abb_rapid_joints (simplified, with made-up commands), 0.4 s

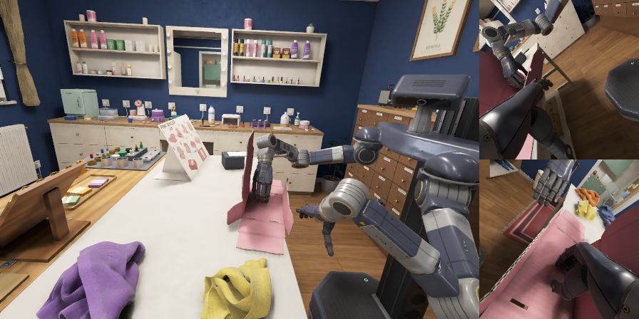R joints 20 76 -58 68 88 -85 -41, 550 -28 817, 1 0 -100, 13 99 0, 29, tips 13 26 123, 21 70 125, 4 71 125, -12 73 122, -27 75 109. L joints 61 67 -57 98 103 -100 -49, 412 216 824, 1 -7 -100, -8 99 -7, 96, tips 15 37 106, 21 -129 107, 4 -130 109, -14 -126 108, -31 -125 83. Torso joints 360. Base. Camera 667 796 1251, 0 -95 -32, -100 -1 5
T_ROB_R: MoveAbsJ [20.2,76.1,-57.6,67.8,88.1,-85.0,-40.9], v10, fine, tool0;
T_ROB_R: g_MoveTo 29.1;
T_ROB_R: Set_thumb [13.1,26.3,123.3];
T_ROB_R: Set_index [20.7,69.9,124.6];
T_ROB_R: Set_middle [4.1,70.8,124.8];
T_ROB_R: Set_ring [-12.4,72.9,121.9];
T_ROB_R: Set_little [-27.5,74.8,109.1];
T_ROB_L: MoveAbsJ [61.1,66.5,-56.9,98.0,103.1,-99.5,-49.0], v10, fine, tool0;
T_ROB_L: g_MoveTo 96.0;
T_ROB_L: Set_thumb [15.0,36.5,106.2];
T_ROB_L: Set_index [21.0,-129.5,107.3];
T_ROB_L: Set_middle [3.7,-129.7,108.7];
T_ROB_L: Set_ring [-14.5,-125.9,107.8];
T_ROB_L: Set_little [-31.0,-125.0,83.4];
Set_torso [360.3];
Set_base [0.0,0.0,0.0];

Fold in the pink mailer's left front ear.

T_ROB_R: MoveAbsJ [20.4,74.9,-58.4,67.8,87.4,-84.6,-41.3], v20, fine, tool0;
T_ROB_R: g_MoveTo 34.4;
T_ROB_R: Set_thumb [15.4,22.7,124.1];
T_ROB_R: Set_index [21.1,71.2,124.9];
T_ROB_R: Set_middle [4.0,71.9,125.3];
T_ROB_R: Set_ring [-12.5,72.8,121.9];
T_ROB_R: Set_little [-27.9,75.2,109.0];
T_ROB_L: MoveAbsJ [63.1,68.1,-58.3,97.4,103.9,-100.4,-50.6], v50, fine, tool0;
T_ROB_L: Set_thumb [14.9,36.5,106.2];
T_ROB_L: Set_index [20.9,-129.1,107.3];
T_ROB_L: Set_middle [3.7,-129.9,108.6];
T_ROB_L: Set_ring [-13.0,-131.0,104.8];
T_ROB_L: Set_little [-31.0,-125.1,83.3];
